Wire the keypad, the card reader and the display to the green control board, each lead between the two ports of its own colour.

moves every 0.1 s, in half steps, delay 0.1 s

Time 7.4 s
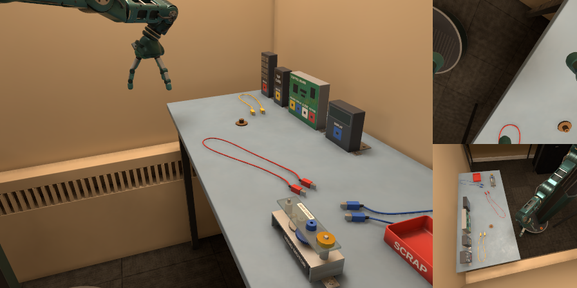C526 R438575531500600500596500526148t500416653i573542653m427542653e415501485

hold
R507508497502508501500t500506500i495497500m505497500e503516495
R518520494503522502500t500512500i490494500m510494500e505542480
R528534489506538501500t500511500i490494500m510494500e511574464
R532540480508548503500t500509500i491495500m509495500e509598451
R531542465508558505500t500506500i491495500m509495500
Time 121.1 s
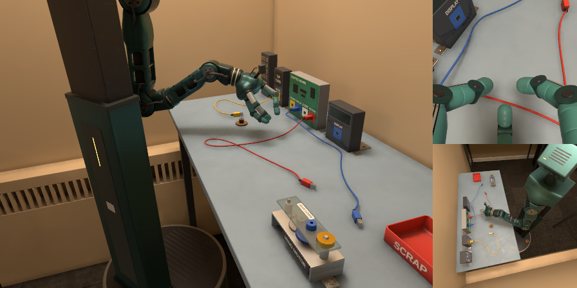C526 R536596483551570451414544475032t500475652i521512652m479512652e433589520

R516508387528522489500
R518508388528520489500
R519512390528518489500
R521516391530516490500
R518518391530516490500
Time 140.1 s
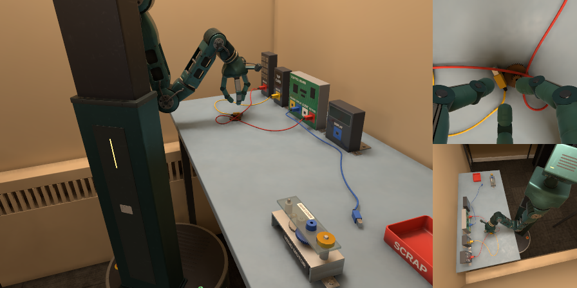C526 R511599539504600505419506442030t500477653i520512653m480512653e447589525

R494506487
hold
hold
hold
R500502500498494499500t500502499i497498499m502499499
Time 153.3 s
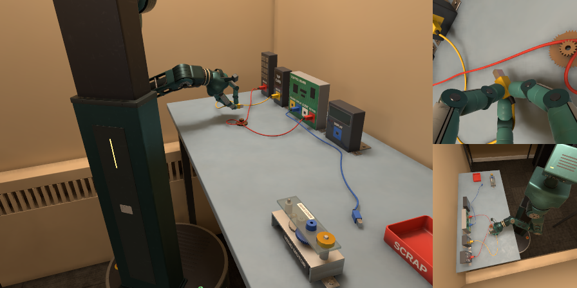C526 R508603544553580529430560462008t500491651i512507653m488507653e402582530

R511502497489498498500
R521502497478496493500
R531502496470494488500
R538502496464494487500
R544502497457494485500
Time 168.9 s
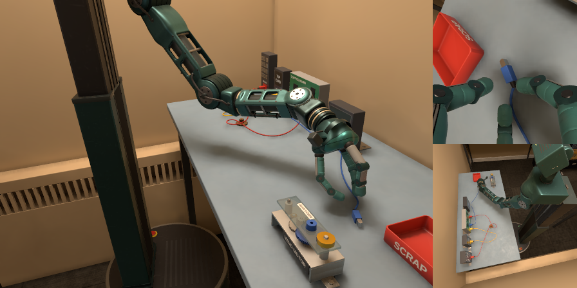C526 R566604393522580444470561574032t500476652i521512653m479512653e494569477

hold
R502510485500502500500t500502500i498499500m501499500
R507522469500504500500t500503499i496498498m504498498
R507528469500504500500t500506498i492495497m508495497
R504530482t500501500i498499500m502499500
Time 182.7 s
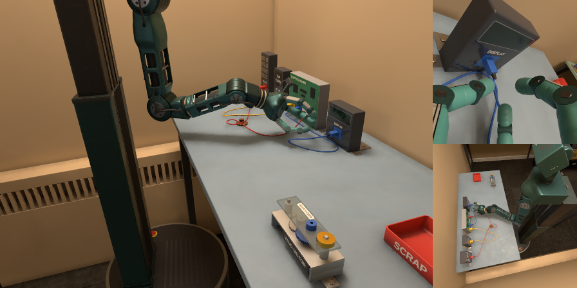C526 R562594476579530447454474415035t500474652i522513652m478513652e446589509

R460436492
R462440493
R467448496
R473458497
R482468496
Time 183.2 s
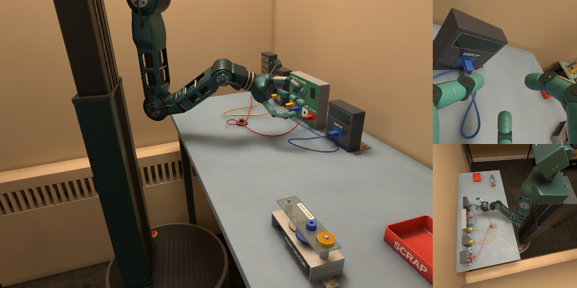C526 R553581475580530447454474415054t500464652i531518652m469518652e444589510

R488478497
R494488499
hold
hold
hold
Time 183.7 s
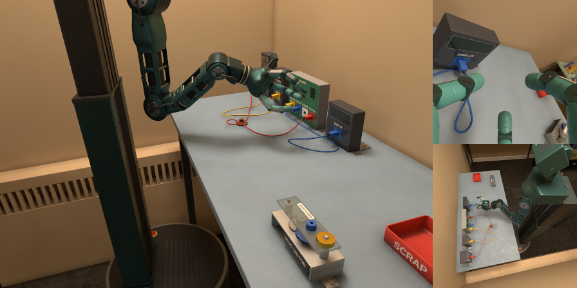C526 R551577475579530447454474415055t500464652i531518652m469518652e444589510

hold
hold
hold
hold
hold
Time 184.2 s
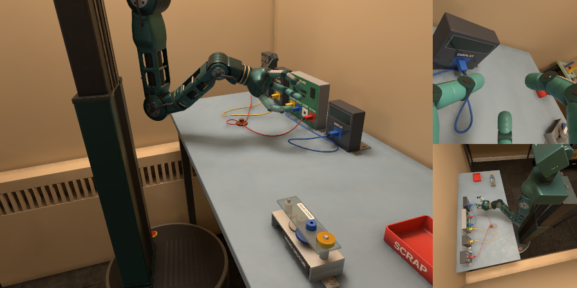C526 R551577475579530447454473415055t500464652i531518652m469518652e444589510

done
